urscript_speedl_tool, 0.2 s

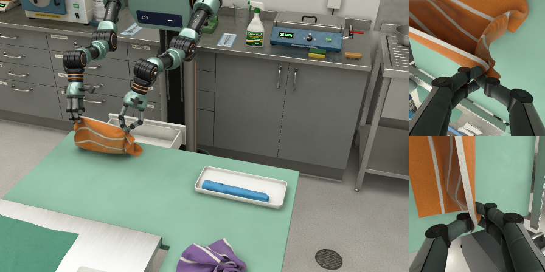R -490 879 1452, 2 88 -48, -25 -46 -85, 0, tips 0 -4 145, 12 1 146, -12 3 148. L -287 879 1392, -33 89 -32, 93 37 4, 0, tips 0 7 143, 12 0 146, -12 -2 145. Base. Camera 1884, 1 55 84, 100 -1 0

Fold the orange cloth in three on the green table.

speedl(in_tool([-0.011, 0.037, 0.067, -0.16, -0.05, -0.05]), a=5) # right
rq_move(255) # right
set_thumb([0.000, 0.000, 0.000]) # right
set_index([0.000, 0.000, 0.000]) # right
set_middle([0.000, 0.000, 0.000]) # right
speedl(in_tool([-0.045, -0.005, 0.066, 0.04, -0.23, 0.08]), a=5) # left
rq_move(255) # left
set_thumb([0.000, 0.000, 0.000]) # left
set_index([0.000, 0.000, 0.000]) # left
set_middle([0.000, 0.000, 0.000]) # left
set_base([0.000, 0.000, 0.00])
